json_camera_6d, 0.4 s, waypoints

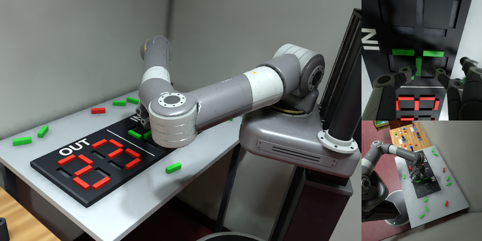R -101 23 1147, -9 88 46, 81 33 -49, 23, tips 0 -24 176, 30 99 175, 0 22 178, -30 98 174. Camera 1439, 11 -87 -48
{"arm": {"position": [-0.101, 0.023, 1.147], "rotation": [0.584, -0.329, 0.742, 0.807, 0.332, -0.488], "gripper": 0.023, "thumb": [0.000, -0.024, 0.176], "index": [0.030, 0.099, 0.175], "middle": [0.000, 0.022, 0.178], "ring": [-0.030, 0.098, 0.174]}}

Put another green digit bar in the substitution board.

{"arm": {"position": [-0.082, 0.029, 1.133], "rotation": [0.585, -0.331, 0.741, 0.809, 0.304, -0.503], "gripper": 0.036, "thumb": [0.000, -0.031, 0.176], "index": [0.030, 0.123, 0.158], "middle": [0.000, 0.028, 0.178], "ring": [-0.030, 0.124, 0.158]}}
